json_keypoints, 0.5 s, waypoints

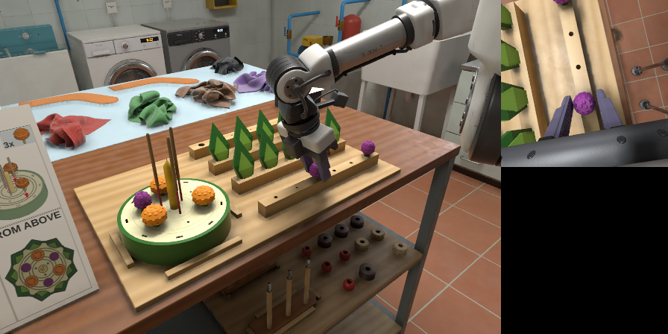R 590 -107 900, 0 -38 -93, -100 1 0, 36. Base. Camera 153 367 1273, 71 -50 -50, -59 -81 -3
{"arm": {"points": [590.1, -61.8, 1011.5, 617.9, -107.2, 900.3, 561.5, -106.8, 900.4]}, "base": [0.0, 0.0, 0.000]}

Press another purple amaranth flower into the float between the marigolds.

{"arm": {"points": [590.2, -61.6, 1011.4, 600.1, -107.0, 900.3, 579.7, -106.8, 900.3]}, "base": [0.1, 0.1, 0.000]}
